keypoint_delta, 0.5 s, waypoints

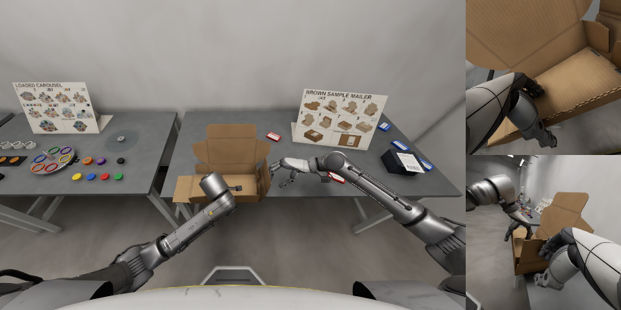R 185 612 370, -45 87 -21, -78 -27 57, 37, tips 14 24 134, 25 77 135, 6 78 136, -11 78 132. L -61 696 350, 2 99 -15, 16 -16 -97, 94, tips 10 4 134, 25 -106 135, 7 -106 135, -11 -107 132. Base. Head 0 50. Camera 722, 0 76 64, 100 0 0

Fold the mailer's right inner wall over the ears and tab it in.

R442484500547523562521517523t500500500i499502500m500499500r500500500 L497517505505488479506507489t500499501i500501500m501486501r500500500 B500500500
